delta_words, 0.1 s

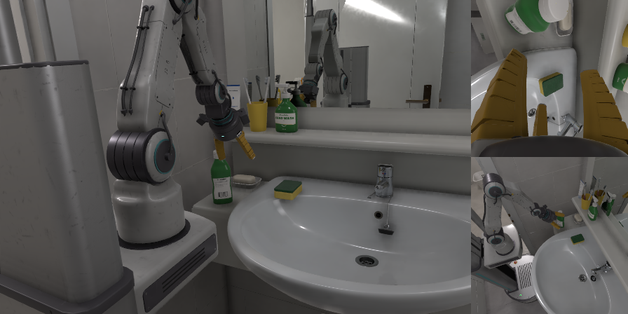R -8 280 1078, 25 80 55, 24 -60 76, 83. Camera 1308, -2 27 96, 100 6 0

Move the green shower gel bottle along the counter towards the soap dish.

R left 45 up 7 away 33 tipaway 3 ccw 4 tipleft 1 close 3
